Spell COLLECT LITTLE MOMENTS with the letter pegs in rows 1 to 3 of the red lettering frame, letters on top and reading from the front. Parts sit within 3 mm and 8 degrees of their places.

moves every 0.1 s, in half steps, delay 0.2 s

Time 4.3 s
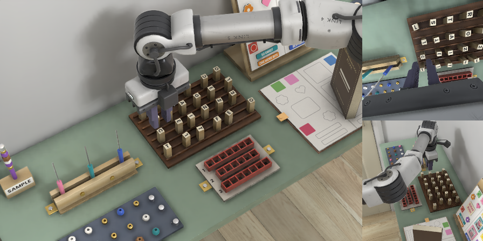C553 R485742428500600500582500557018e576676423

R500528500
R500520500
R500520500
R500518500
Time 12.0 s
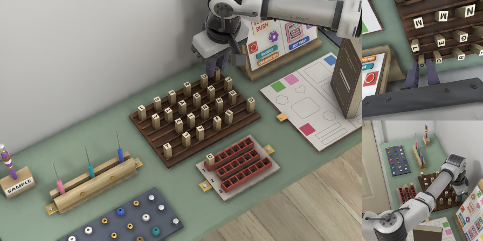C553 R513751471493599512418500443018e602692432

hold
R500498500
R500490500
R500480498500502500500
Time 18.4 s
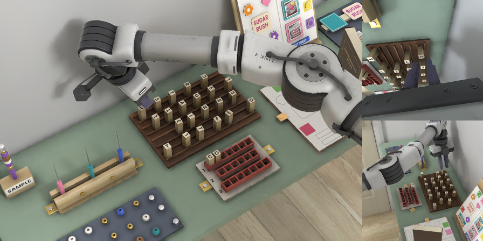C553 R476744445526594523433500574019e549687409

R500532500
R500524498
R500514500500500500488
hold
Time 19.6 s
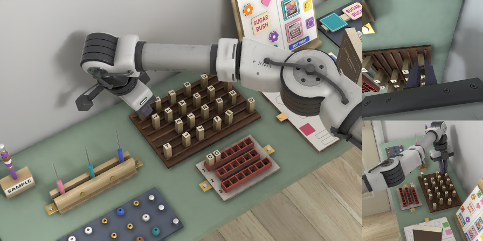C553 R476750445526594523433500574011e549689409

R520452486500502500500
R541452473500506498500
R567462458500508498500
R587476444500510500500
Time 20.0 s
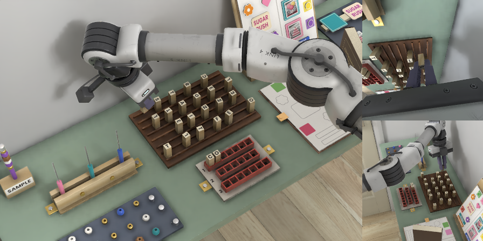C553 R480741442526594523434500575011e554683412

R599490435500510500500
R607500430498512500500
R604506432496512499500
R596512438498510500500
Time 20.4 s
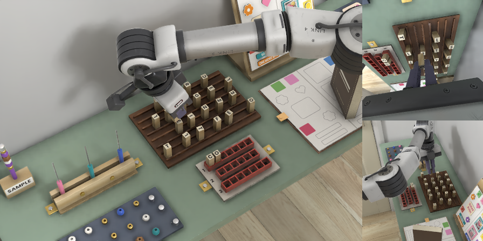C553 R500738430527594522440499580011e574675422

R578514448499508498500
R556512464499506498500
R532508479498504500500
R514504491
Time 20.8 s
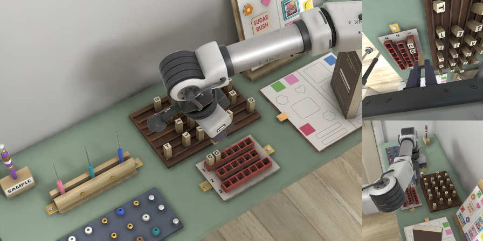C553 R516740419529594520444500583011e587672425

R503502497
hold
hold
R500508500500502500500
R500518500
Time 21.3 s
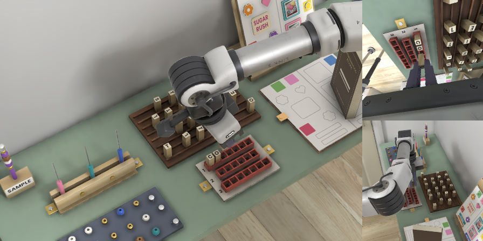C553 R518741418529594519445500583011e589672426

R500526500
R500528500
R500528500
R500526500
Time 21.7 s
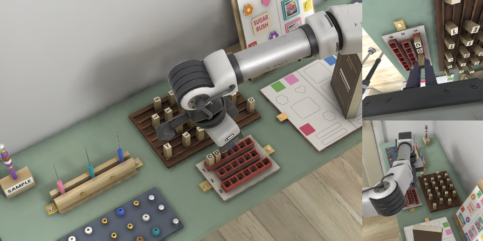C553 R518745418529594519446500584011e588674426

R498520500
R500516500
R500514500
R500512500
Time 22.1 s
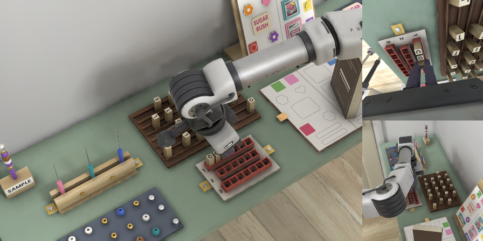C553 R518750418529594519446500584011e587677427

hold
hold
hold
R500500500500500500510
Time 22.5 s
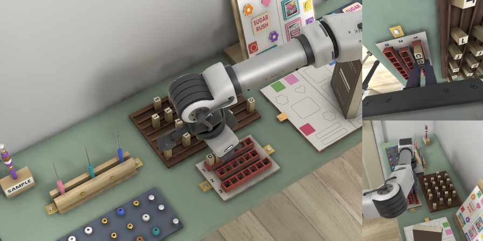C553 R518751418529594519446500584011e587677427

R500500500500500500508
hold
hold
R500496500
R500486500
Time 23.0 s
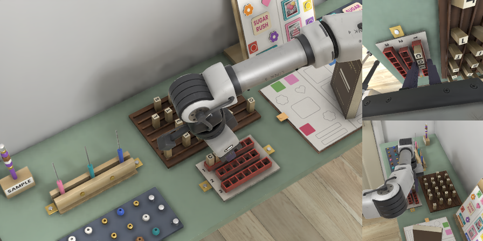C553 R518751418529594519446500584019e587677427

R500474500
R500464500
R495462505500494500500
R484464509499480504500
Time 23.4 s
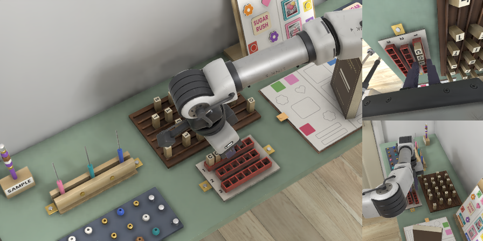C553 R518747418529594519446500584019e588675426

R469476518494460507500
R450488528489438510500
R436496538485420511500
R424500544481404510500
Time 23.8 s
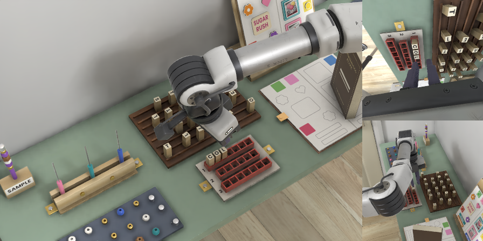C553 R512741421519596521425500566019e589674426

R417500548480396508500
R415502548478394505500
R420506545477398501500
R427512541480408497500
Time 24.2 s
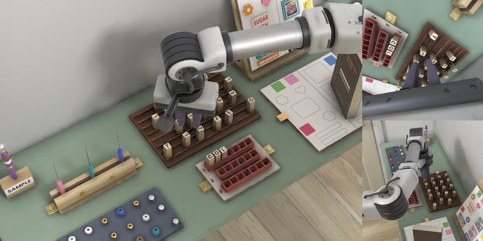C553 R495741431501599513400501502019e585682427

R441514532484424496500
R458512523491446496500
R475508513495468497500
hold
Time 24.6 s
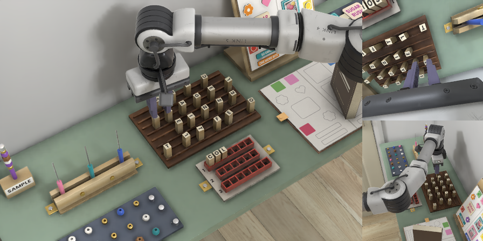C553 R483744438500600501414500449019e573688424

R498500501500496500500
hold
hold
R500508498
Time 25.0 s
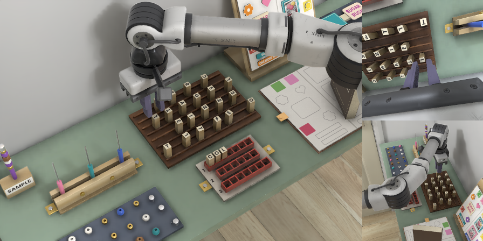C553 R482744439501600500417501444019e570689423

R500518498
R500530500
R500532500
R500528500
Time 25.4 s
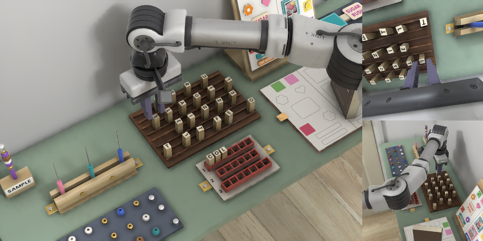C553 R481747438501600500417501444019e571691424

R500520500502500500488
hold
R500504500500500500500
hold
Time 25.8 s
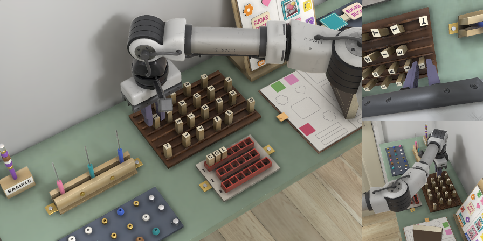C553 R482752438501600501417501444014e571693424

R500498500
R500490500
R502478499500502500500
R512464494500512500500
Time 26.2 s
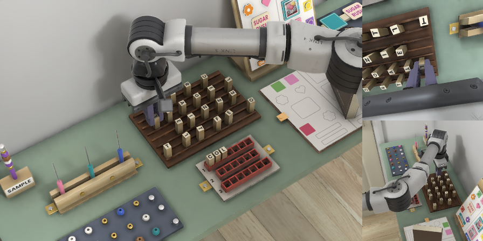C553 R481751438501600501417501444011e571692424

R523454489500528500500
R544452479500552500500
R562456471500572500500
R578470465498588500500
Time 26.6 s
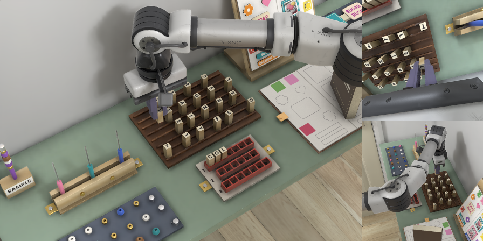C553 R486743436500600501408501462011e576687426

R586484458498600500500
R590496455498606500500
R588502455498606500500
R581508459498598500500
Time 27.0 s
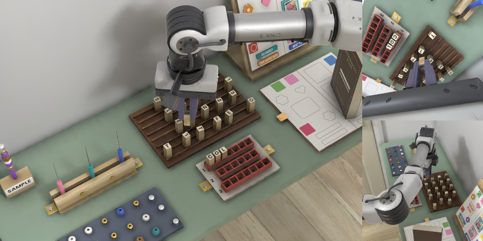C553 R503739428500600501404500529011e594681429

R570512463498586500500e566488501
R554514471498564500500
R535512481500542500500
R518506492500522498500
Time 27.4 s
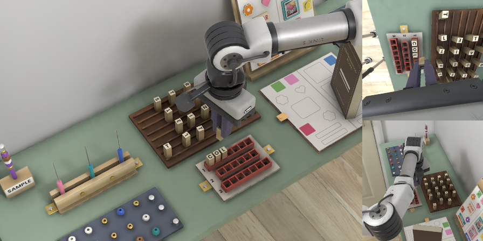C553 R518741420500600500438500578011e608678430

hold
R500500500
hold
R500502500
R500508500
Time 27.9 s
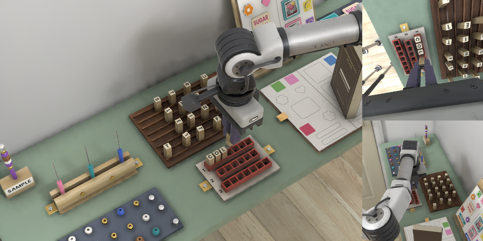C553 R520741419501600500446500584011e609677429

R500516500500498500500
R500524500
R500530500
R500530500
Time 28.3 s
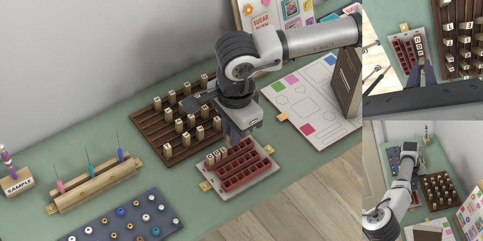C553 R520744419501600500445500583011e609679430

R500526500
R500520500
R500516500
R500512500
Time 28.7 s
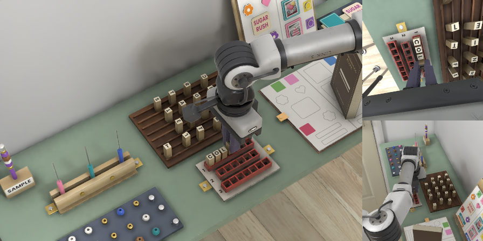C553 R520750419501600500445500583011e609681430

R500510500
R500508500
hold
hold
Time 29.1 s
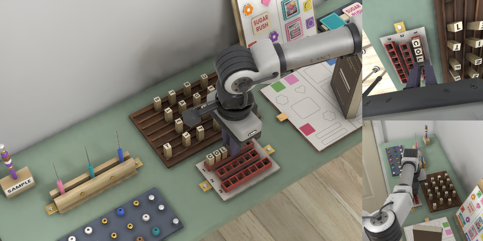C553 R520752419501600500445500583011e609682431

R500500500500500500510
R500500500500500500508
hold
hold
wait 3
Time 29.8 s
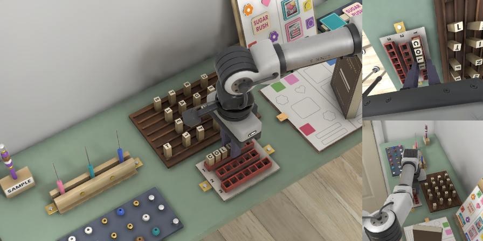C553 R520752419501600500445500583019e609682431

R500492500
R500482500
R500468500
R500462502
R500462516500496500500
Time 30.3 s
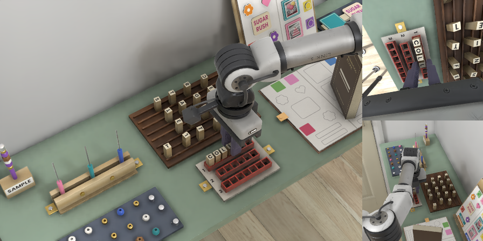C553 R520748419501600500445500583019e609681430

R501468533500490500500
R501482558500484500500
R501496574500480500500
R501506576500478500500
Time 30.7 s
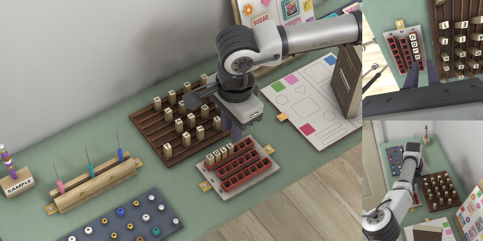C553 R520742426501600500439500580019e610679430

R501510568500480500500
R502510546500486500500
R501508523
R500504508
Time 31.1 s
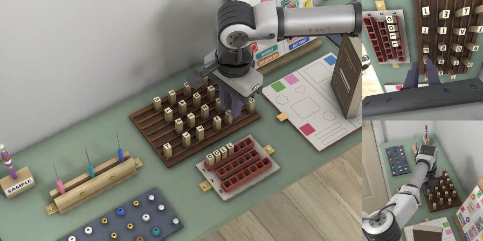C553 R520744439501600500429501571019e610682431

hold
hold
hold
R500508500
R498518500
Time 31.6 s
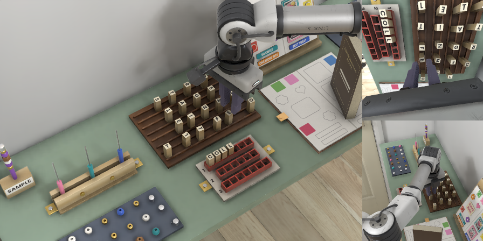C553 R520744440501600500429500570019e610682431

R498530500
R500532500
R500528498
R500520500
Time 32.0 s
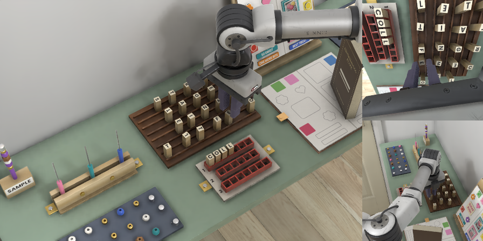C553 R520749440501600500429500570019e610685431

R500510500500498500500
R500504500
hold
R500500500500500500488
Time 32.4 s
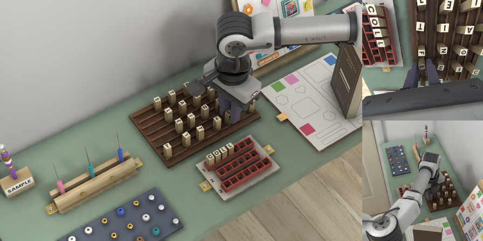C553 R520752440501600500428500570019e610686431

hold
hold
hold
hold
hold
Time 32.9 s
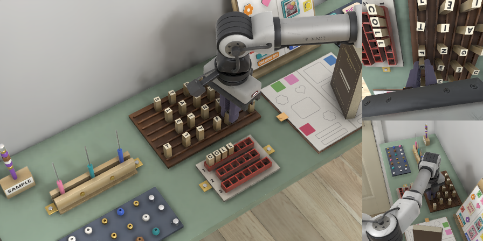C553 R520752440501600500428500570011e610686431

R500498500
R500490500
R500480498500502500500
R503466486500506500500
R505454468500510500500
R508452448500516500500
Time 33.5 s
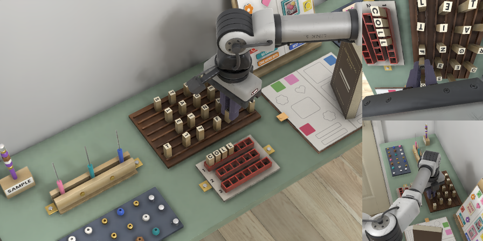C553 R521748439501600500430500571011e610684431

R511460435500520500500
R510480430498522500500
R510496439498520500500
R506506458498514500500
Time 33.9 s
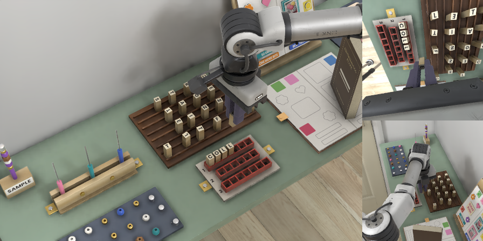C553 R522740427500600500440500580011e613678429

R503508480500506500500
R501506494500502500500
hold
hold
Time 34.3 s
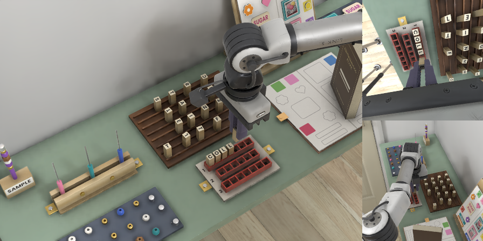C553 R523741421501600500445500584011e613677429

hold
R500508500
R498518500
R498526500
R500530500
